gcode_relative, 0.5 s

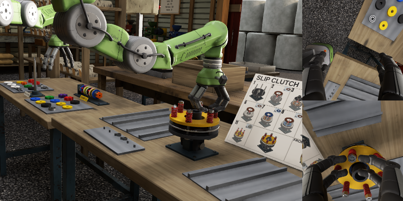R 543 -387 977, 0 0 -100, -78 62 0, 24, tips 19 -20 130, 18 20 131, -18 20 130, -18 -20 131. L 622 416 1036, 1 0 -100, 100 9 1, 126, tips 19 74 147, 18 -74 147, -18 -74 146, -18 74 147. Base. Camera -482 -799 1250, 83 52 -22, 54 -84 6

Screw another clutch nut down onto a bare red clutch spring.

T1 G91 G1 X-16.9 Y1.8 Z0.3 A0.0 B0.1 C59.1 S24.3
